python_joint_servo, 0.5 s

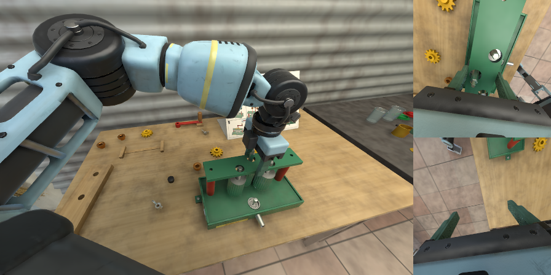R joints 2 135 38 93 129 -89 88, 491 -349 308, -1 -1 -100, 86 51 -1, 110. L joints 143 5 -107 86 -66 78 14, 490 -31 160, 1 0 -100, -87 -49 0, 59. Torso joints 365. Base. Head 17 41. Camera 209 25 474, 72 22 -66, 29 -96 0
right.servo_j([0.028, 2.360, 0.668, 1.623, 2.244, -1.560, 1.533])
right.gripper.move(0.110)
left.servo_j([2.498, 0.091, -1.868, 1.499, -1.148, 1.361, 0.248])
left.gripper.move(0.059)
torso.move(0.365)
base.move(0.000, 0.000, 0.000)
head.move(0.299, 0.719)

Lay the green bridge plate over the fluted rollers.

left.servo_j([2.484, 0.088, -1.876, 1.501, -1.160, 1.350, 0.254])
left.gripper.move(0.049)
